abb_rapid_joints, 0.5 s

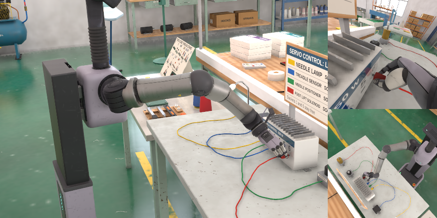R joints 106 33 32 74 65 60 -12, 627 -348 56, 55 -8 -83, -15 -99 0, 4, tips 12 27 104, 13 50 105, 6 37 53, -9 36 47. Torso joints 779. Base. Camera -331 -1651 820, 33 88 -34, 93 -37 -6
MoveAbsJ [105.9,32.7,31.5,74.4,65.0,60.5,-12.1], vmax, fine, tool0;
g_MoveTo 4.4;
Set_thumb [11.8,26.8,103.8];
Set_index [13.1,50.5,105.2];
Set_middle [5.6,37.1,53.3];
Set_ring [-8.5,36.1,47.2];
Set_torso [778.5];
Set_base [0.0,0.0,0.0];

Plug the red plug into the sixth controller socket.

MoveAbsJ [102.4,29.1,33.6,66.7,68.8,61.3,-14.5], vmax, fine, tool0;
g_MoveTo 0.0;
Set_thumb [18.2,59.6,86.1];
Set_index [20.5,16.4,84.3];
Set_middle [5.6,38.3,53.2];
Set_ring [-8.5,35.9,47.4];
